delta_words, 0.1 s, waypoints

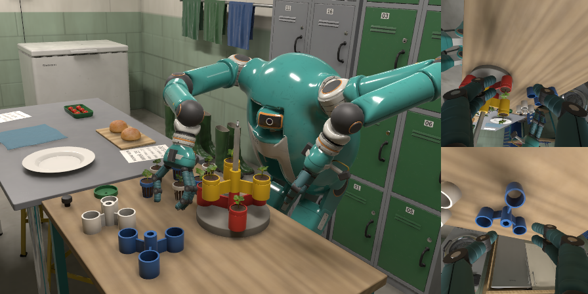R -115 524 992, -20 91 -37, 87 -1 -50, 57, tips 0 -38 146, 12 37 147, -12 37 147. L 203 474 960, -38 90 21, -48 0 -88, 61, tips 0 40 146, 12 -39 147, -12 -39 147. Base. Camera 675, 1 35 94, 100 -3 0

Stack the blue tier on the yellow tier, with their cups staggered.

R left 31 down 22 near 19 tipnear 4 cw 4 tipleft 3 close 1t500501500i500501500m500500500 L right 0 cw 1 open 1t500501500i500501500m500499500 B500500500
